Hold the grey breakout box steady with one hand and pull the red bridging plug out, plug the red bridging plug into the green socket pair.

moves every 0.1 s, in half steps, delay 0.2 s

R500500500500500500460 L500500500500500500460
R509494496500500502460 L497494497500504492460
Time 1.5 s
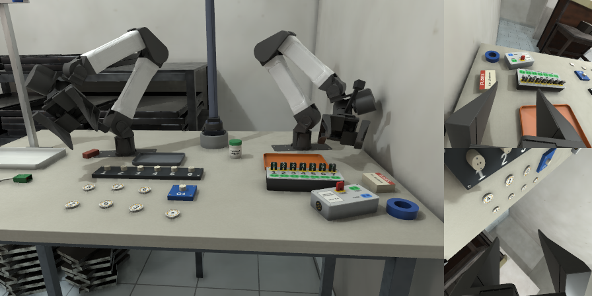C518 R412554431541537417582445515075 L578556440471540413406508535075

R525486491497498505460 L489486493501508480473
R547478482499498506460 L482482490503514468500
R569474475501496504469 L474480486504522456500
R581472467507498497500 L475480484507524450500
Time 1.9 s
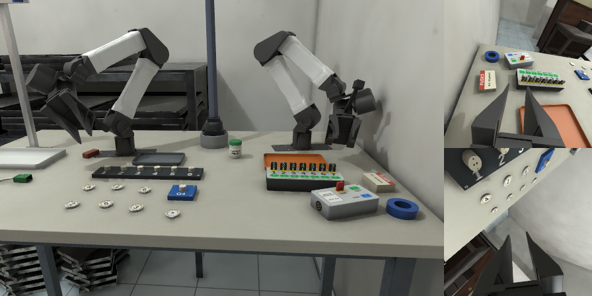C518 R415552431543537418582446519009 L576556440470541414408512537033

R581462459508504494500 L477488483510526449500
R579472452515508489500 L479500483513526450500
R576490444523510489500 L483512484516526455500
R577494440525512489500 L487516485516528455500
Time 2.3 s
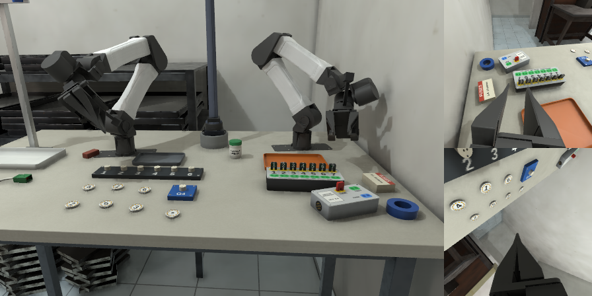C518 R431549428552539424579445525000 L572553437469549419418530550033

R578490436525512491500 L489518485516528455500
R583478435516512493500 L491514486513530452500
R587470434510510494500 L493510484510530449500
R588466436506510493500 L498508483508532448500
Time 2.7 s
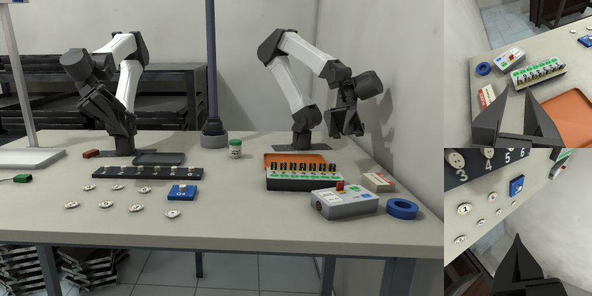C518 R445551424557549434576438519000 L569554434468559426433541562033

R592468437506508493500 L500510484508532446500
R594470439506508491500 L504510482508534446500
R598472440506506491500 L506510481508534448500
R601474443506504491500 L509510479506536448500
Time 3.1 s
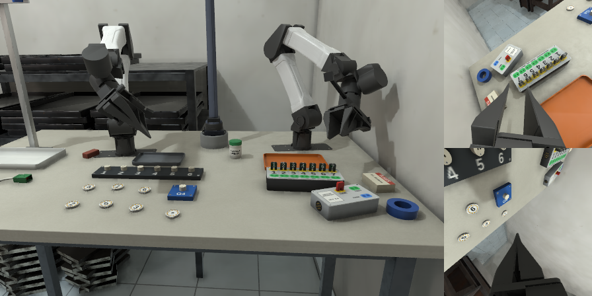C518 R460550419559553439574435516000 L567554431471567432454553572033

R605476446506504491500 L509512479506536448500
R607478446507502489500 L509514479506538448500
R608482447507502489500 L509514479506538448500
R610488447509500490500 L511514478506538448500
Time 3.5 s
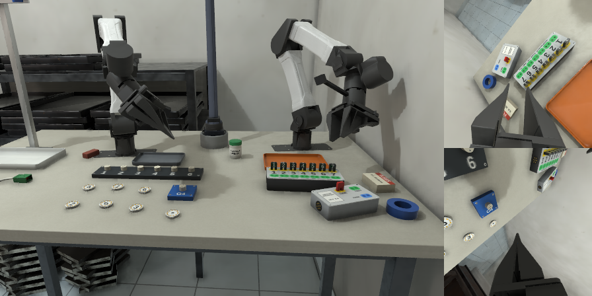C518 R475550415562555445572433514000 L567555427475574437479559578033

R610490447509500490500 L514514476505538450500
R613492452511496488500 L517510471501538449500
R618494459511494486500 L523506460495536448500
R616504467515492487500 L523504454494536445500
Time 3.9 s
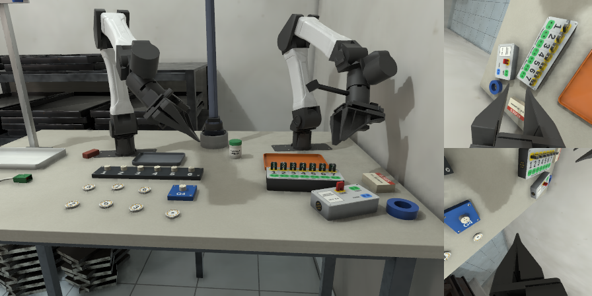C518 R490550410566557451570430512000 L568556423480579441505560579033

R612516478521492490500 L523504452494538445500
R609524482522492493500 L522504448492540445500
R608524484522492493500 L523504446492540445500
R608526484522490493500 L523504446492540445500
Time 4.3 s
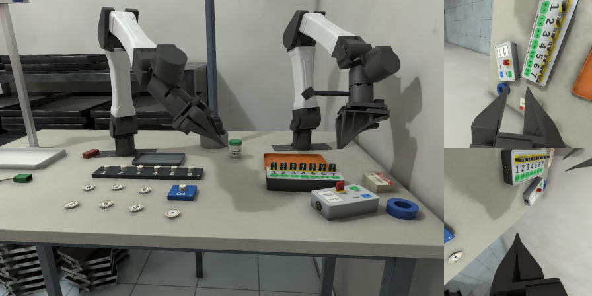C518 R506553406570559459568427510000 L569558418487582444531557576033

R606530485524490493500 L521504445494538447500
R605536487526488494500 L519502445494538447500
R603542489526488496500 L517502444494538447500
R603544491528488496500 L515500442492538447500
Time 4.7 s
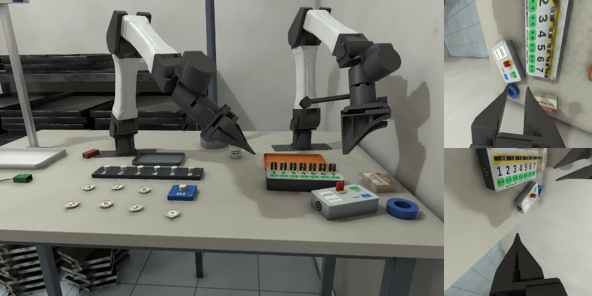C518 R521555401573558465564424509000 L570559413494584446555548568033

R602546494528488496500 L514500440492540447500
R601548496528488496500 L512498439492538447500
R601550498529488498500 L510498439492538447500
R596554501529488498500 L506496438492538447500
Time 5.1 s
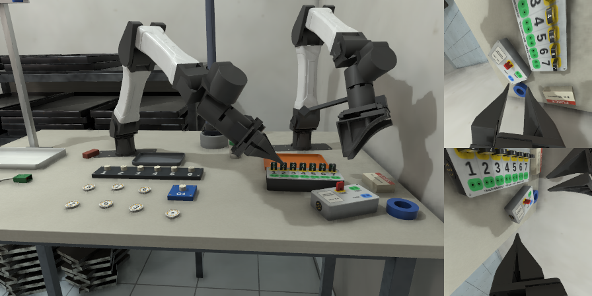C518 R538560396577557473561421507000 L569561407503584445577533554033

R587556505529488500500 L502496437491538449500
R573554512528490502500 L500494436493536449500
R556552517526490504500 L495494439492534453500
R538546521 L494492443491530457500
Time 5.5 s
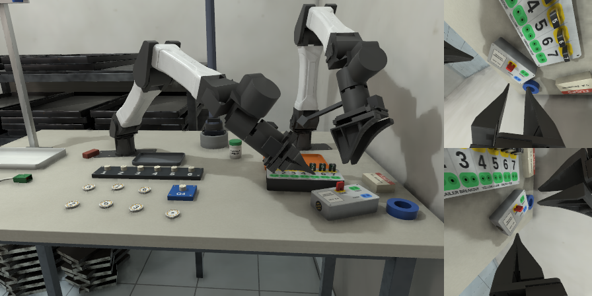C518 R550563393580556479558419506000 L568562402509582444590518541033

R521538525521494505500 L497490452492526463500
L499490459492518472500
hold
L505488470493506486500
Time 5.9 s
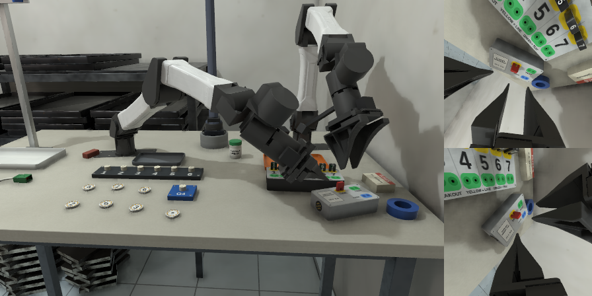C518 R555565393580557483558419503000 L566562398514580442596504528033

hold
R505524515
hold
hold
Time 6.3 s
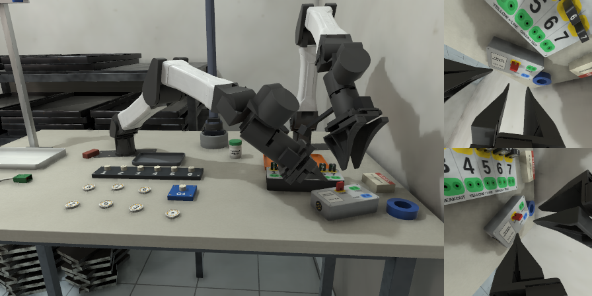C518 R554565393580558484559419502000 L567562397516580442596500526033

R500528500510500502500 L491492475494506492500
R496534489510500500500 L483496476494512488500
R498550483511500498500 L477518484499516487500
R499566487511500498500 L477542495504518484500
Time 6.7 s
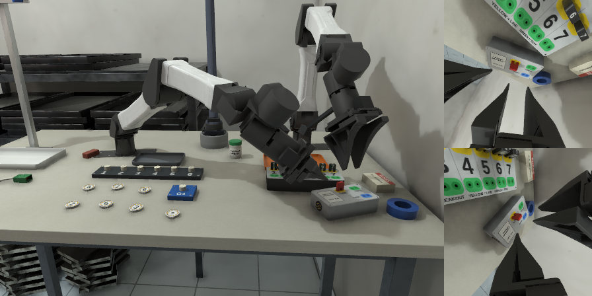C518 R554565393580557484558419502000 L566562397516579441597499525033

R498574491511500498500 L484556498504518484500
R498570489 L493568503504518482500
R500558492 L501572504
R497556495 L502562498503510488500
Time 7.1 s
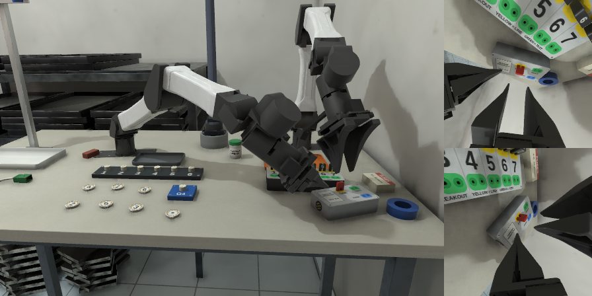C518 R555570392580558485558419501000 L563566397515579441598494517033

R492568498508500502500 L502546492
R485582501513502507500 L500536490
R478598505515502514500
R472612508518504519500
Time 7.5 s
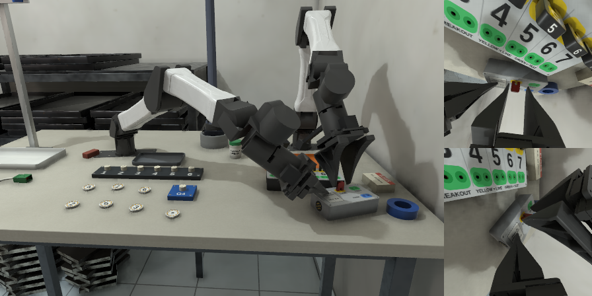C518 R555573392581557485558419501000 L563572397515580442599491514033

R469616509518504520500
R469616509
hold
hold
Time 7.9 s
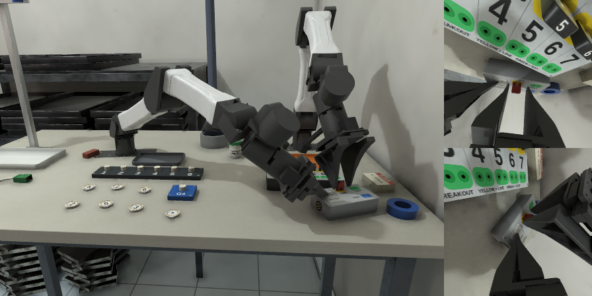C518 R555574392581557486558418501000 L563572396515579440599491514033

R464618514519504527500 L500512502500502498467
R458620521519504533500 L500504502500500500500
R456622521 L500502502
hold
hold
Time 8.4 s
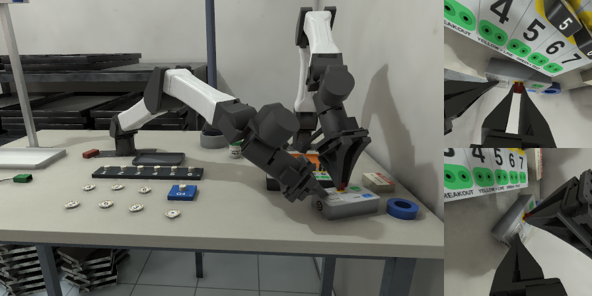C518 R554575392580558486559419501000 L563572396515579440599492514015

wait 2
R440660531525506545500
R420698543532506557500 L500498502
R401734556538506568500 L499478494494500499500
R381768571543508580500 L499456485490500500500
R360800585551508592500 L500436473482500500500
R338828601555508603500 L499418461473498500500
R314856616560508614500 L499398449465498500500
R294878632566508624500 L498382438459498501500
R292876631566506624500 L498376436456498502500
R294872630565508621500 L500376438459498501500
R314846614561508612500 L498388452467498501500
R339816597553508600500 L499400469477500501500
R361784581548508589500 L498414483485500501500
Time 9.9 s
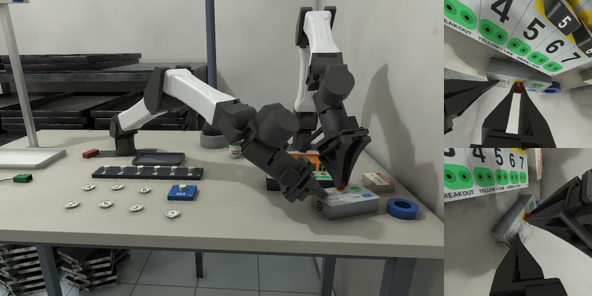C518 R554576393579559487560420500000 L563571396515578440599492514015

R383752566542508577500 L497436495494500501500
R402718552536508566500 L499472514504500499500
R421684540529506554500
R438652529525506545500 L501494521509500498500
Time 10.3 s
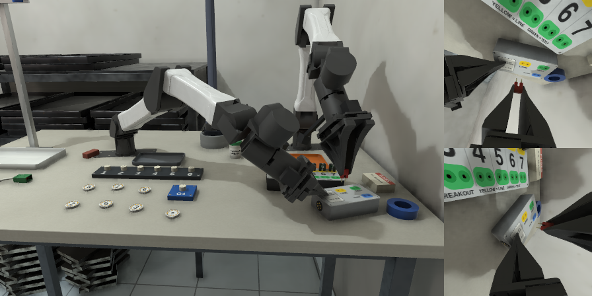C518 R554575392580559486559419500000 L562562393514574434599494514015

R452622520519504535500
R457616519517504533500
hold
R454620520
